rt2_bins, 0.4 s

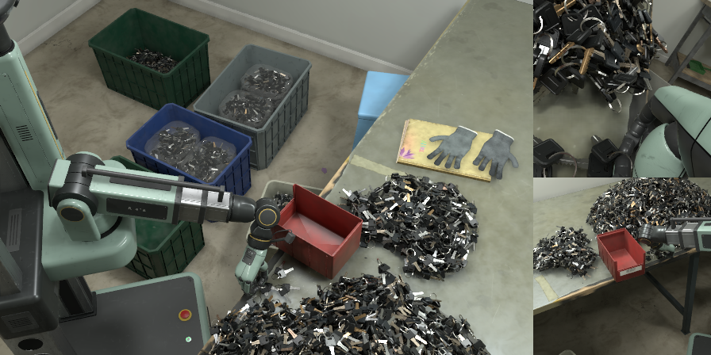R 455 -217 -6, 11 -14 -98, -79 -61 0, 0, tips 18 37 105, 19 52 106, 7 44 72, -10 40 64. Camera 366 -1131 1513, 10 65 -75, 98 -20 -5

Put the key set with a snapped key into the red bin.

0 130 129 144 126 128 133 255 128 127 129 128 129 129 128 128 126 128 128 125
